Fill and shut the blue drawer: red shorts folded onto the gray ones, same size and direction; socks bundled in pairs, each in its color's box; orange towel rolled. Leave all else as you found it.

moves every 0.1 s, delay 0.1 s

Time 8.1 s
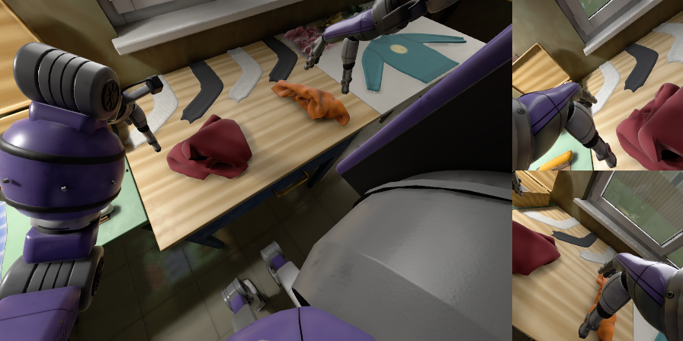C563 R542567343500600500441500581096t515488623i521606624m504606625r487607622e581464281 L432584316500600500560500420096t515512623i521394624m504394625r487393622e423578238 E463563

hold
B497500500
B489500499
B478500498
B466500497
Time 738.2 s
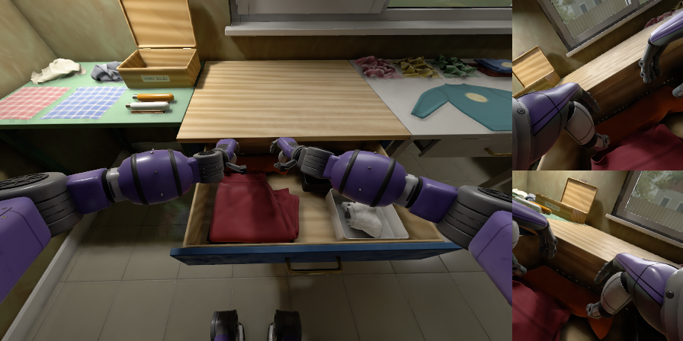C553 R517622352471592525487470595042t515518624i521575625m504576625r487576621e591568270 L480622351512595530497530405049t515485624i521421626m504421625r488423622e410565276 E500553

R500486499498499500500t500506499i500496500m500499500 L500486499498500501500t500499500i500501500m501500500
R501487498498500500500t500501500i500499500e504487505 L500487498498500501500t501494499i500503499m500501499
R501487497498500500500i500501500e505488504 L500486497498500500500t500498500i500502500m500502500
R500487496 L500487496t500498500i500502500m500501500
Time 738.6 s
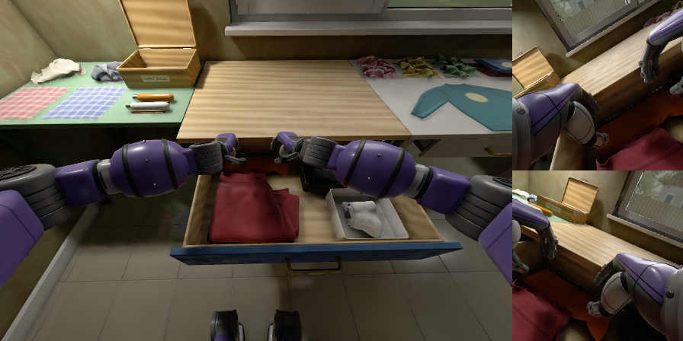C553 R517616352471593522486473595036t515522624i521572625m504574625r487574621e593563272 L480616351511596527496527404042t515481624i521425625m504424625r488426622e408562278 E500553

R500487495499500499500i500501500 L500487495499500500500t500495499i500504499m500502500
R500486494 L501486495499500500500t500499500i500501500m499500500
R501488493499499500500 L501488493t500501500i500499500m500501500
R501489493498499500500 L501489493499500500500
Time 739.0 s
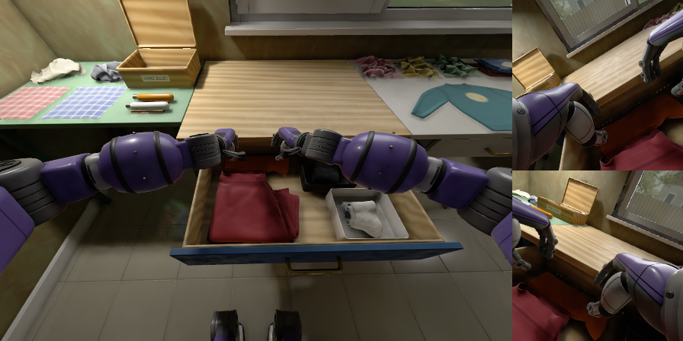C553 R517610349472594521486475596038t515520624i521573625m504573625r487574621e595560272 L480609348512596525497526403035t515477624i521429625m504426625r488426622e407559278 E500553

R501490494 L501491494
R500493495 L500493495499501500500
Le498494501
R500499499
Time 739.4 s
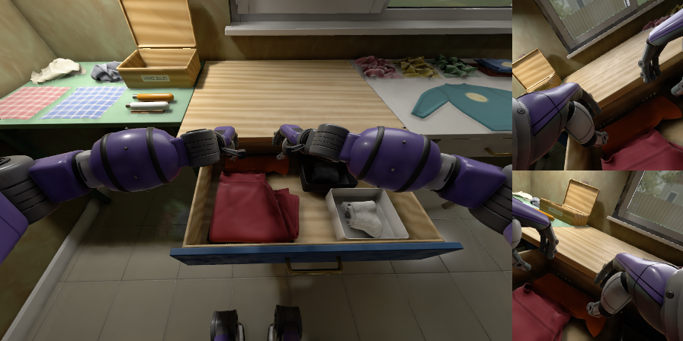C553 R518606346472594519485476596038t515520624i521573625m504573625r487574621e597557271 L481605346512596524496524403037t515479624i521427625m504427625r488426622e405557277 E500553

hold
hold
hold
B496504500
B489512500
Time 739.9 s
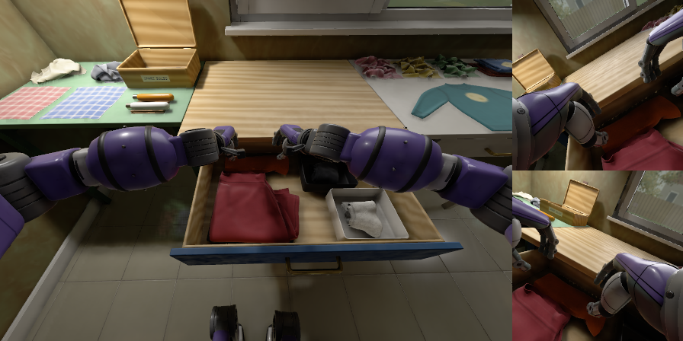C553 R518605346472594519485477596038t515520624i521573625m504573625r487574621e598557271 L480605345512596523496524403037t515479624i521427625m504427625r488426622e405556278 E500553

B481520500
R497498498 B475526500
B472530501
B472531501
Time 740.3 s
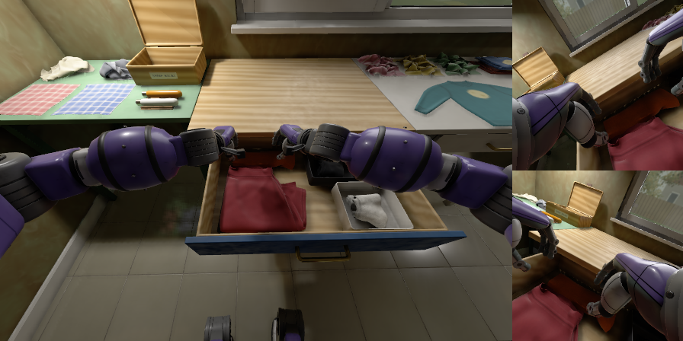C553 R518605346472594519485477596038t515520624i521573625m504573625r487574621e599557273 L480605346512596524496524403037t515479624i521427625m504427625r488426622e407556279 E500553

L500500500 B474529500
B479523500
B484516500
B492509500
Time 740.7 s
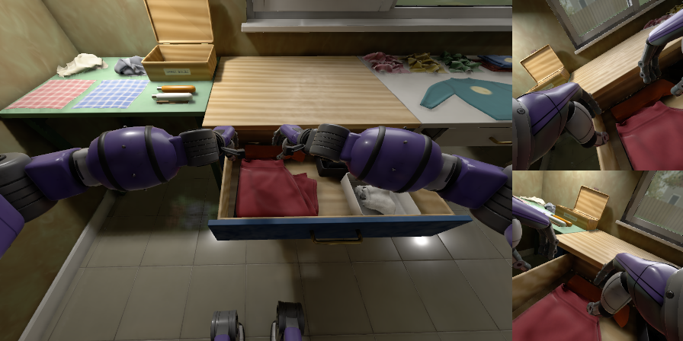C553 R518605346472594519485476596038t515520624i521573625m504573625r487574621e599558273 L481605346512596524496524403038t515479624i521427625m504427625r488426622e406556279 E500553

hold
hold
hold
hold
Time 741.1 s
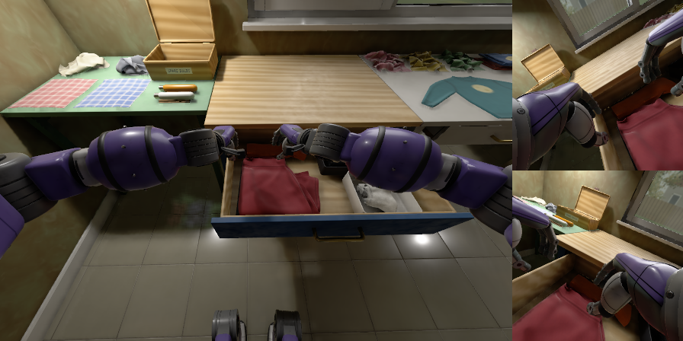C553 R518606346472594519485477596038t515520624i521573625m504573625r487574621e597557271 L480605345512596523496524403038t515479624i521427625m504427625r488426622e405556277 E500553

hold
hold
hold
R510499496503501499500 L498498499t500505500i500496500m500496500r500496500
R520497491507503499500 L495496498t500510500i500490500m500490500r500490500
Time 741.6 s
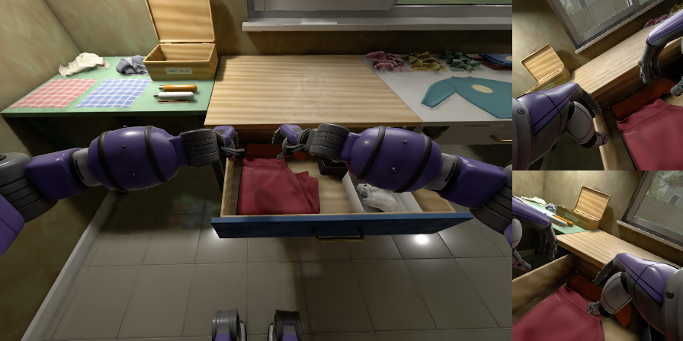C553 R518605346472594519485477596038t515520624i521573625m504573625r487574621e597557271 L480605345512596524496524403038t515479624i521427625m504427625r488426622e405556278 E500553

R528497487510505499500 L494495497501499500500t500515500i500485500m500485500r500486500
R533498484513505498500 L493494496t500517500i500483500m500483500r500484500
R535498480514505497500 L491494496500499500500t500517500i500485500m500484500r500484500
R533498478514506497500e521500465 L491494496500499500500i500490500
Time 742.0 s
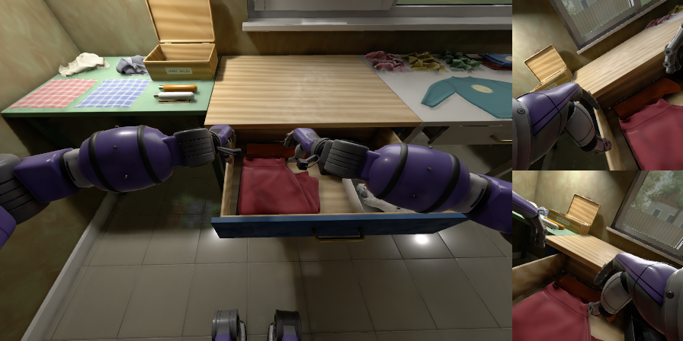C553 R529604342476591534490463592038t515520624i521573625m504573625r487574621e606559261 L478603344512596525497525403069t515495624i521411625m504411625r488411622e403555276 E500553

R531499478513506498500 L491495496t500505500
R530501476513506498500 L491495496501499500500
R527501475513505498500 L491495496
R526502473512503497500 L491495495
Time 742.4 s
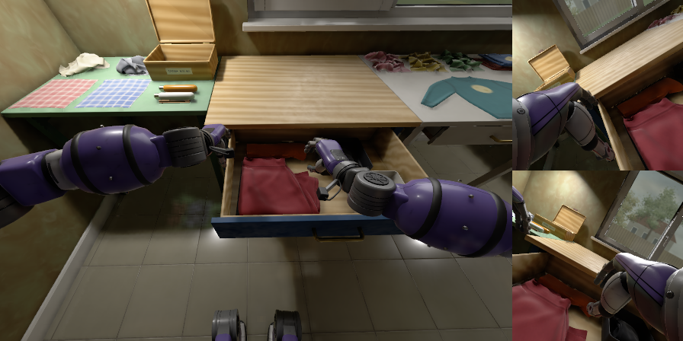C553 R543603332483583553496446584038t515520624i521573625m504573625r487574621e614559245 L474601343512596525498526403090t515506624i521401625m504401625r488401622e399554274 E500553

R527502471511502497500 L492496495500499500500
R527504469511503498500 L492496496
R526504467511503498500 L492496496501499500500
R524504466511502498500 L491496495
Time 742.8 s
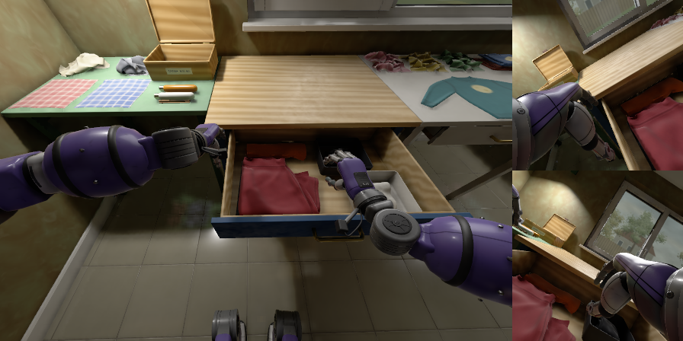C553 R555603320489573567497432573038t515520624i521573625m504573625r487574621e619555232 L470599341511596526499526403090t515506624i521401625m504401625r488401622e396553271 E500553

R520505465511502498500 L491497495
R517506465510502498500 L491497495
R512506464508502498500 L491497495500499500500
R507505462507502498500 L490496495501499500500
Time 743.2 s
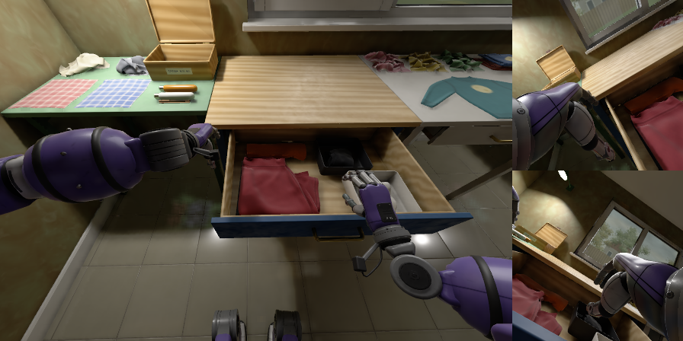C553 R564605305493561579497421561038t515520624i521573625m504573625r487574621e622550225 L466597339511596527500527404090t515506624i521401625m504401625r488401622e393551268 E500553

R502506459504502499500e500501494 L489496495
R500507457501502500500 L488496495501499500500
R498507458499502500500 L487497496
R496510459499502500500 L487497495
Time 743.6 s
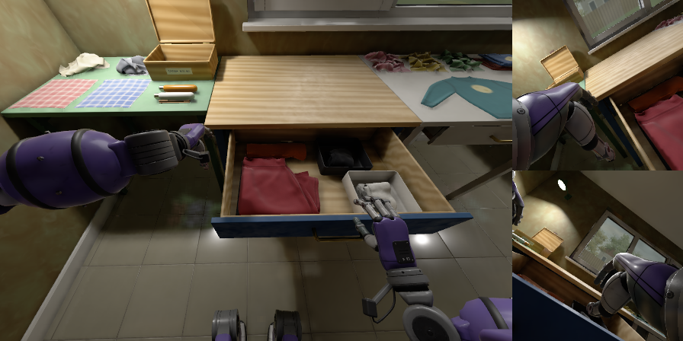C553 R565606288495556583497417556038t515520624i521573625m504573625r487574621e622550221 L462596337511595528501528404090t515506624i521401625m504401625r488401622e389550264 E500553

R494512469499502500500 L488496495e493492492
R494515478498501500500 L488496496501499500500e492493491
R494524487495501499500 L489497496e493494491
R494532492494500499500 L491497496
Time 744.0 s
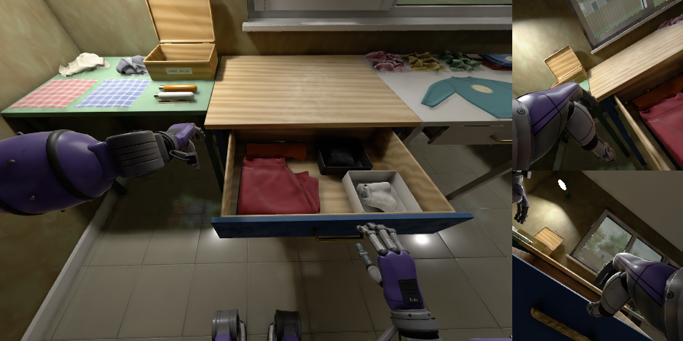C553 R563611274497558582499418558038t515520624i521573625m504573625r487574621e621554218 L456594335511595529502529404090t515506624i521401625m504401625r488401622e385547260 E500553

R495530496495500500500 L493497497
R496525498496500500500 L495498498
R498514499 L497499499
hold
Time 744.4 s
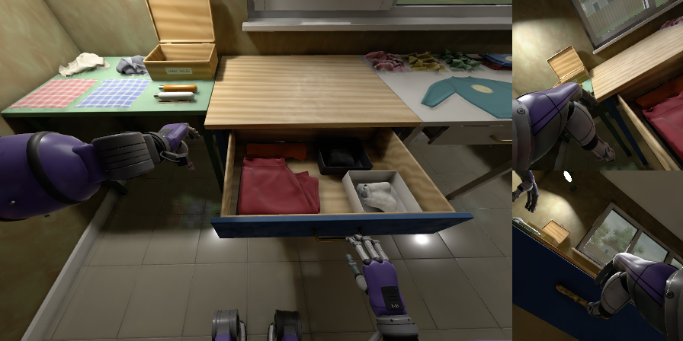C553 R561624271498563577498423563038t515520624i521573625m504573625r487574621e618562217 L453593333511595530502529404090t515506624i521401625m504401625r488401622e383545257 E500553

R500500500499500500500
hold
R500500501t500503500i500498500m500498500r500498500
R499503504i500499500m500499500r500496500
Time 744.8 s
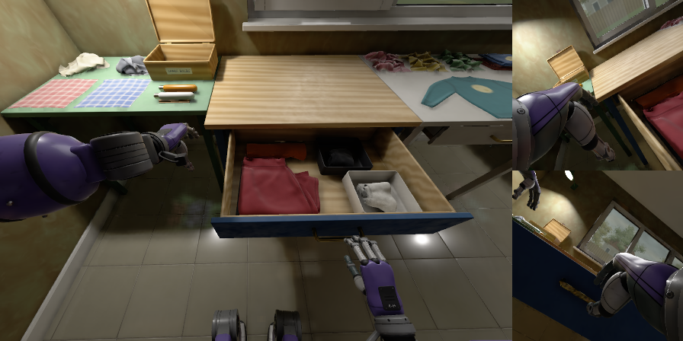C553 R561625271498564577498423564038t515520624i521573625m504573625r487574621e617562217 L453593333511595530502529404090t515506624i521401625m504401625r488401622e383545256 E500553

R499507508t500507499i500496500m500498500
R499510512t500501500i500499500m500500501
R499511515t500504500i500498500m500498500
R499512516t500499500
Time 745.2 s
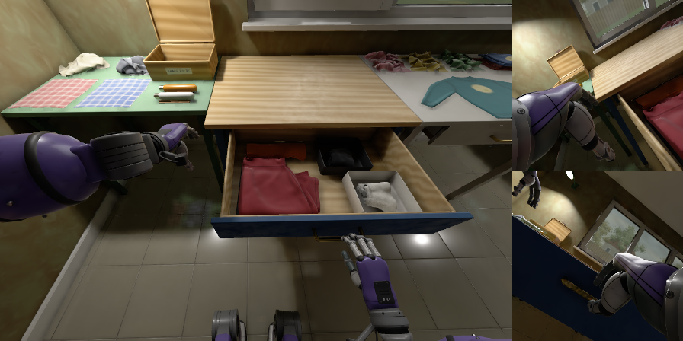C553 R561627274498564577498423564031t515525624i521570625m504572625r487570621e616565218 L453593333511595529502529404090t515506624i521401625m504401625r488401622e383545257 E500553

R499512515
R499510513t500498500e496507508
R499507509
hold
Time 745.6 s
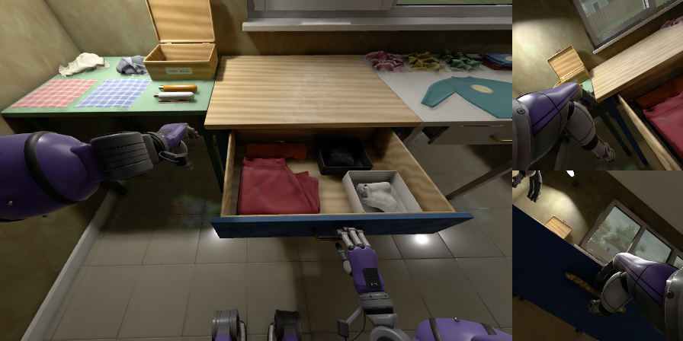C553 R560632281498564577498423564030t515525624i521570625m504570625r487570621e614568220 L453593333511595529502529404090t515506624i521401625m504401625r488401622e383545257 E500553

R500501501
hold
hold
Rt500504500i500495500m500495500r500496500
hold
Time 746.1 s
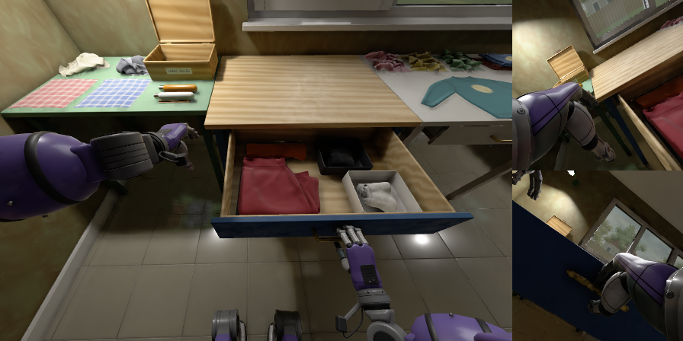C553 R560633282498564577498423564030t515524624i521569625m504570625r487570621e614569221 L453593333511595529502529404090t515506624i521401625m504401625r488401622e383545257 E500553

Rt500504500i500495500m500495500r500496500
Rt500504500i500495500m500495500r500496500
Ri500495500m500495500r500496500
Rt500503500i500495500m500495500r500496500
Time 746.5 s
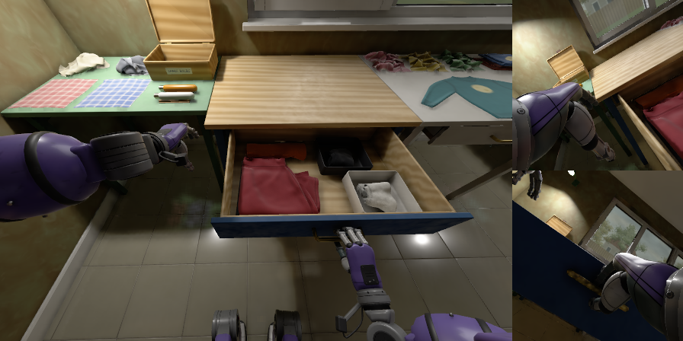C553 R560633282498564577498423564017t515530624i521562625m504563625r487564621e614569221 L453593333511595529502529404090t515506624i521401625m504401625r488401622e383545257 E500553

Rt500503500i500495500m500495500r500496500
Rt500504500i500495500m500495500r500496500
Rt500504500i500495500m500495500r500496500
Rt500504500i500494500m500495500r500496500
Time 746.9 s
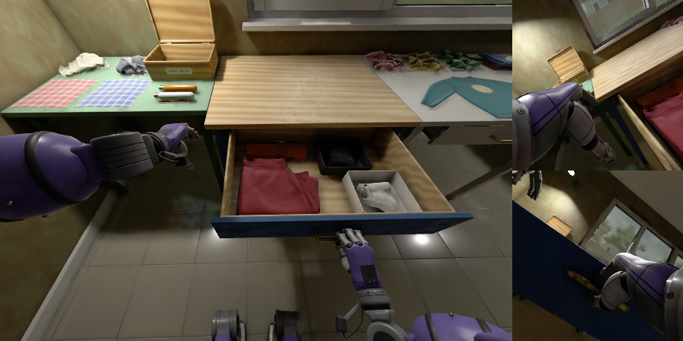C553 R560633282498564577498423564007t515534624i521556626m504556625r487559621e614569221 L453593333511595529502529404090t515506624i521401625m504401625r488401622e383545257 E500553

Rt500504500i500495500m500495500r500495500
Rt499504500i500499499r500495500
Rt499504500r500495500
Rt500501500i500495499r501499500
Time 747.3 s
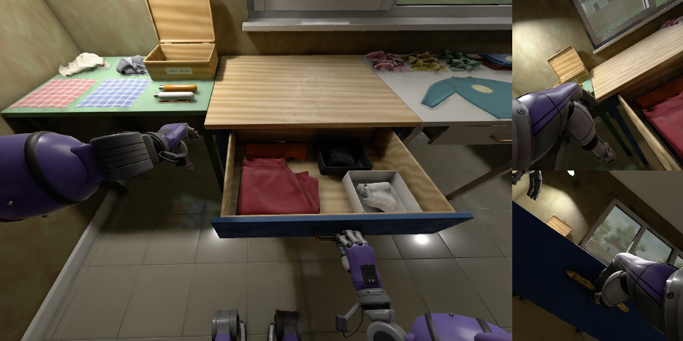C553 R560633282498564577498423564000t515538624i521554626m504551625r487554622e614569221 L453593333511595529502529404090t515506624i521401625m504401625r488401622e383545256 E500553

Rt501509496i499490497m500497498r501497499
Rt502518492i498484494m500495497r501496498
Rt503524489i498480491m500494496
R500501499i499482492m500496498
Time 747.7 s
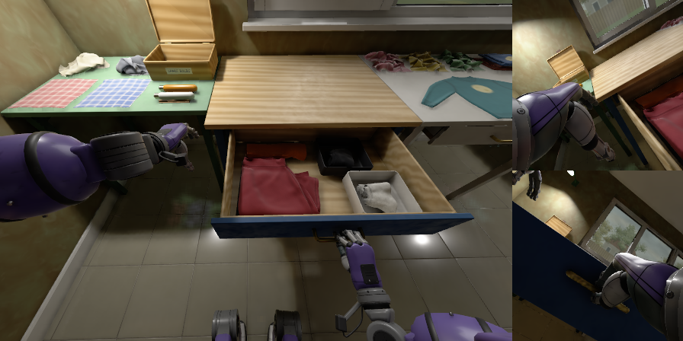C553 R560633282498564577498423564000t515539624i520552626m504548623r488551621e614569221 L453593333511595529502529404090t515506624i521401625m504401625r488401622e383545256 E500553

R500501506i500484493r500499500
R500500514t504523490
R500499522r500499500
R500497528r500498499
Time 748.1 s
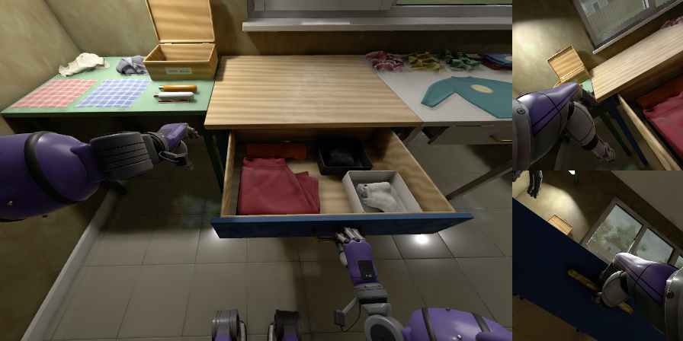C553 R560634285498565576498424565000t515540623i521548625m504547623r488550621e614570222 L453593333511595530502529404090t515506624i521401625m504401625r488401622e383545257 E500553

R500497531
R499497531
R499497531
R499497531
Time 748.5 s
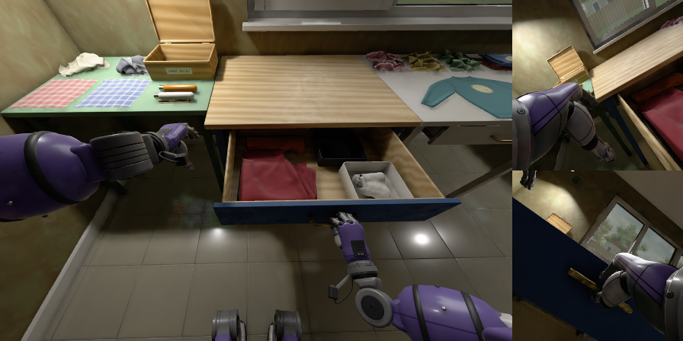C553 R560634297498564576498424564000t515541623i521548625m504546623r488548620e613571225 L453593333511595530502529404090t515506624i521401625m504401625r488401622e383545257 E500553

R500497531
R499497530e497502514
R499497529
R499497529
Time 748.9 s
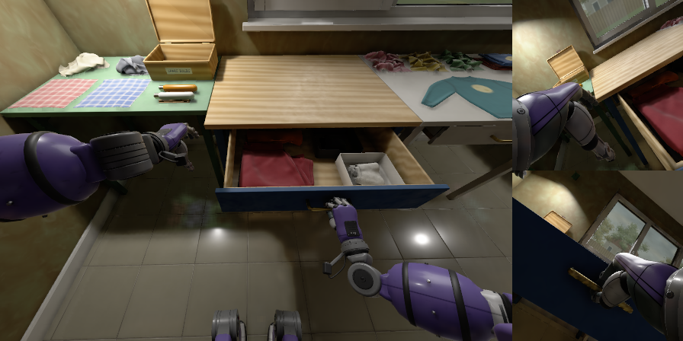C553 R559634310498564577498423564000t515541623i521548625m504547623r488548620e611572230 L453593333511595529502529404090t515506624i521401625m504401625r488401622e383545257 E500553

R499497530
R499497530
R499497530
R499497530
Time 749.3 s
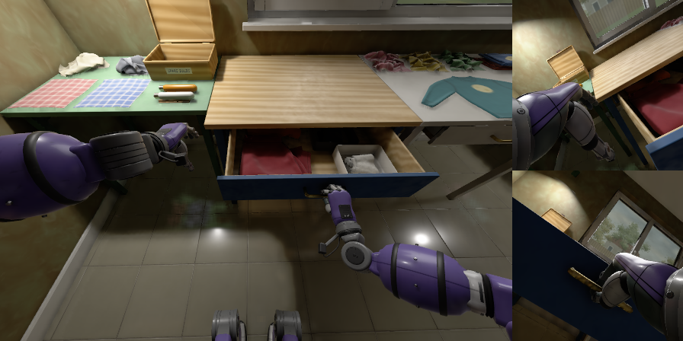C553 R559634322498564577498423564000t515541623i521548625m504547623r488548620e608575235 L453592333511595530502529404090t515506624i521401625m504401625r488401622e383545257 E500553

R499497530
R499497530e493501516
R499496530499500500500
R499496530
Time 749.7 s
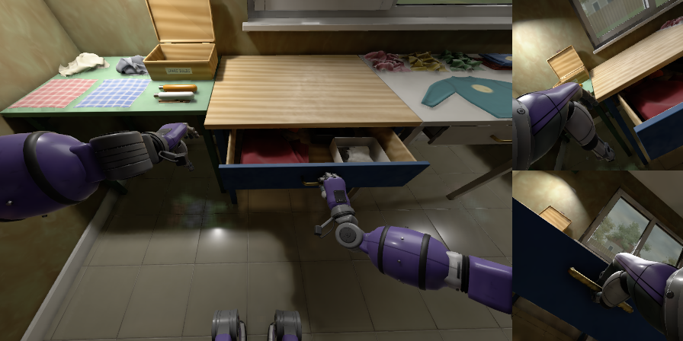C553 R559634334498564576498424564000t515541623i521548625m504547623r488548620e605576241 L453592333510595530502529404090t515506624i521401625m504401625r488401622e383545257 E500553

R499496530499501500500
R499496530498501500500
R499496530
R499496530499500500500
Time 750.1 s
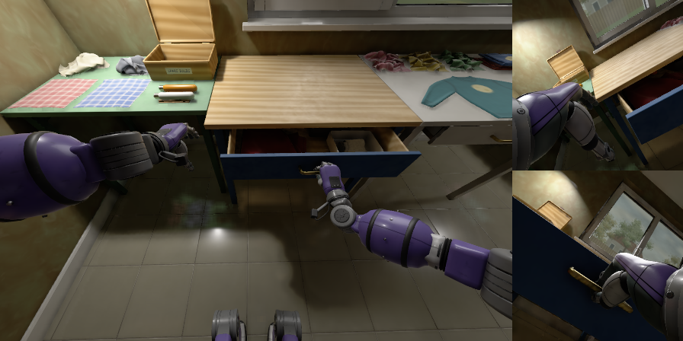C553 R559634347498566575498425566000t515541623i521548625m504546623r488548620e601578247 L453593333510595529502529404090t515506624i521401625m504401625r488401622e383545256 E500553

R499496531499500500500e489499519
R498496530498500500500e488498520
R499496530e487499518
R499496530499500500500e486499518
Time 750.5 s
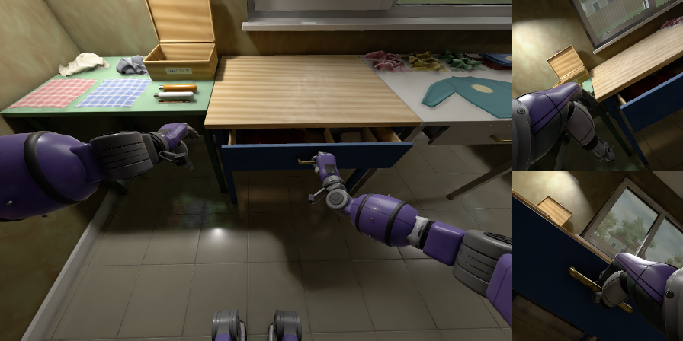C553 R559634359498568573498427568000t514541623i521548625m504546623r488548620e596579254 L453593333510595530502529404090t515506624i521401625m504401625r488401622e383545256 E500553

R498496530499500500500
R498496529498501500500
R499496523
R499495517
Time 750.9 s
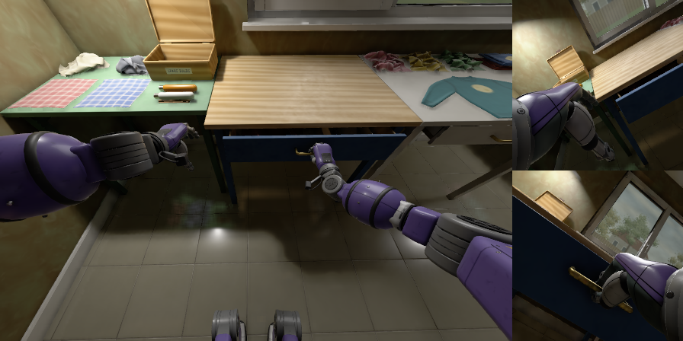C553 R558634371498569572498428569000t514541623i521548625m504546623r488548620e589579262 L453593333510595529502529404090t515506624i521401625m504401625r488401622e383545256 E500553

R499496510i498486493
R499496504500500500500
Rm501497499
Ri496488494
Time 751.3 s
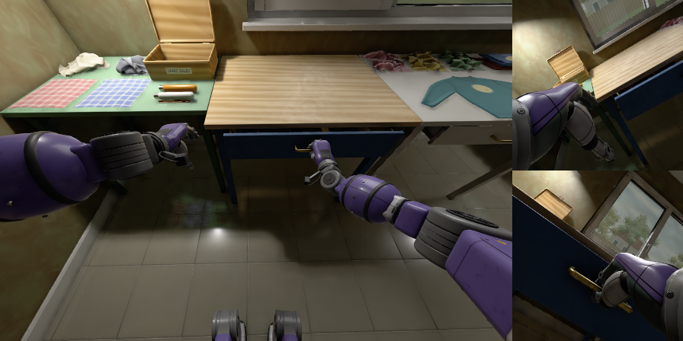C553 R558634374498569572498428569000t515541623i523547624m504546623r488548620e586579265 L453593333511595529502529404090t515506624i521401625m504401625r488401622e383545256 E500553

R499496501t504523490
R499496504m500497498
R499497508t505523490
R499497512
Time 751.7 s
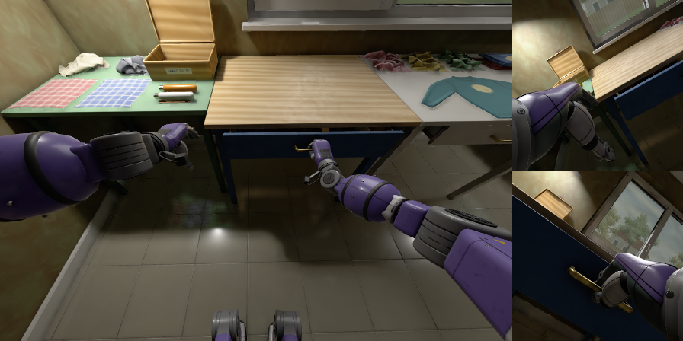C553 R558634375498569572498428569000t515541623i522547624m504546623r488548620e585579265 L453593333511595529502529404090t515506624i521401625m504401625r488401622e383545257 E500553

R499497514
R499498515
R499498515
R499499512
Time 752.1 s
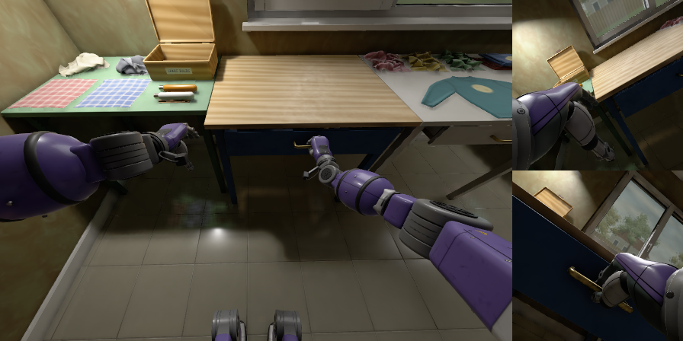C553 R558634381498569572498428569000t515541623i522547624m504546623r488548620e580579269 L453593333510595529502529404090t515506624i521401625m504401625r488401622e383545256 E500553

R500499509i497487494
hold
Rt506522490
R500498501
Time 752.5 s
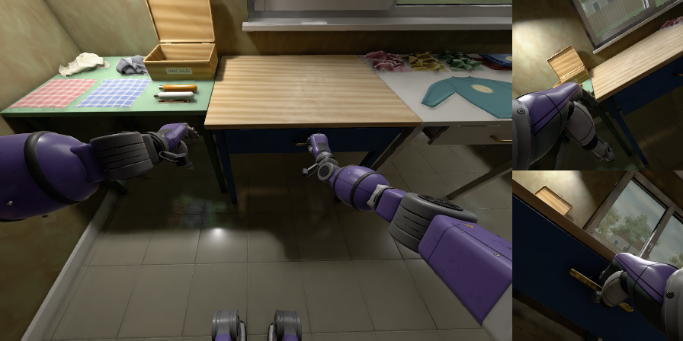C553 R558634383498569572498428569000t514541623i520549625m504546623r488548620e576578272 L453593333511595529502529404090t515506624i521401625m504401625r488401622e383545256 E500553

hold
hold
R500498503
R500498505
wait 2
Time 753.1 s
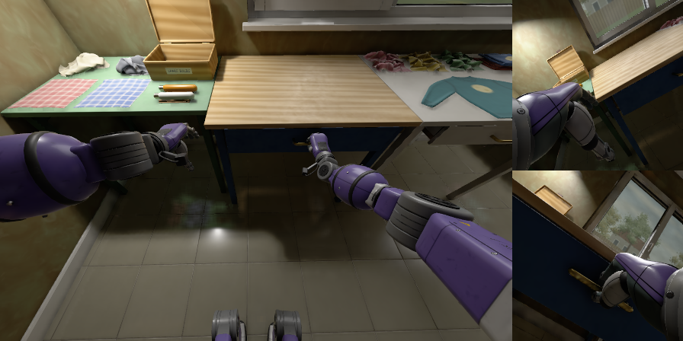C553 R558634384498569572498428569000t514541623i520549625m504546623r488548620e575578273 L453593333511595529502529404090t515506624i521401625m504401625r488401622e383545256 E500553

R500498502
hold
hold
hold
R500498504
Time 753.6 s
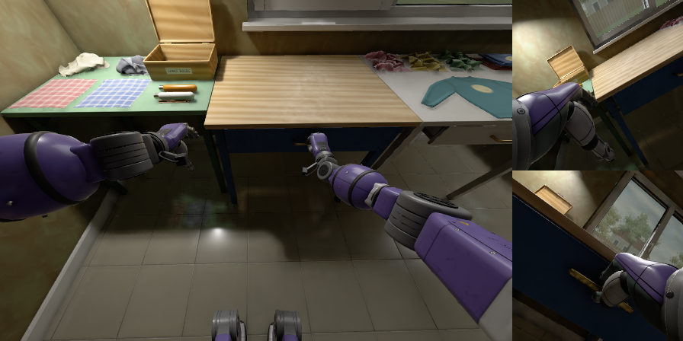C553 R558634385498569572498428569000t514541623i520549625m504546623r488548620e575578273 L453593333511595529502529404090t515506624i521401625m504401625r488401622e383545257 E500553

R500498506
Rt505522490
Rt503522490
hold
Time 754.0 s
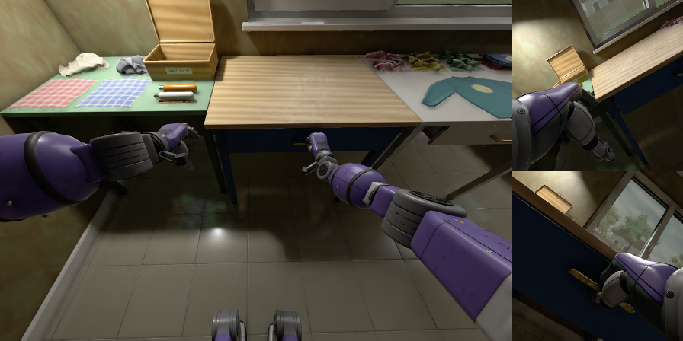C553 R558635385498569572498428569000t514540623i520548625m504546623r488548620e573578274 L453593333511595529502529404090t515506624i521401625m504401625r488401622e383545256 E500553

hold
R500497501t504519492i500490495m500500499r500502501
R500496500t502505498i501503500m500507501r500509502
R501496498t501489501i501515501m499518502r500517502
R501496496t501483501i501518501m499519502r500519501
R501498494t501483501i500514500m500518502r500515501
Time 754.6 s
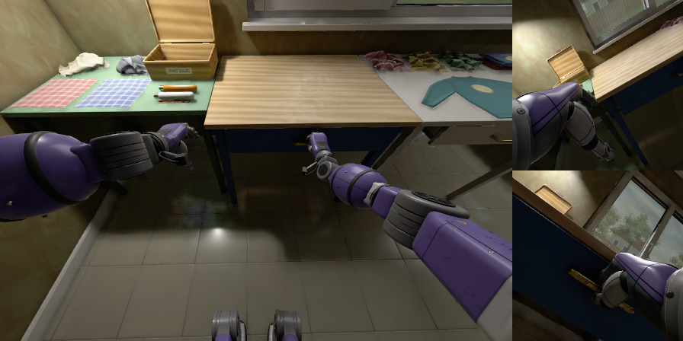C553 R558634385498569572498428569000t515538623i521552625m504550622r488557621e575578273 L453593333511595529502529404090t515506624i521401625m504401625r488401622e383545256 E500553

R501499495t500491501i500510500m500516503r500510500
R500500497t500498500m501518503r500507499
R500501497m501517503r500503499
Rm501516502r500499500
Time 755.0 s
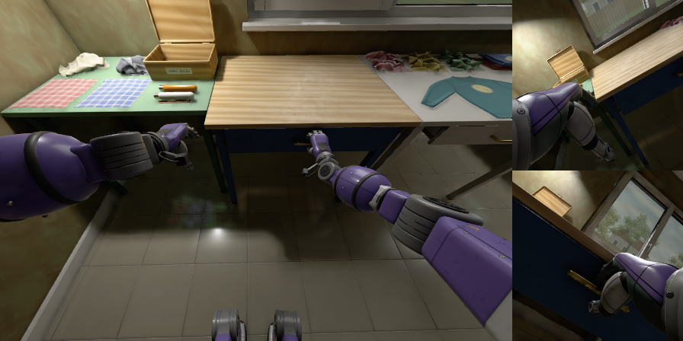C553 R558633383498569572498428569030t515522624i521569625m504565623r488572621e578578271 L453593333511595529502529404090t515506624i521401625m504401625r488401622e383545257 E500553

Rm500513502
Rm500512502
hold
R500498501
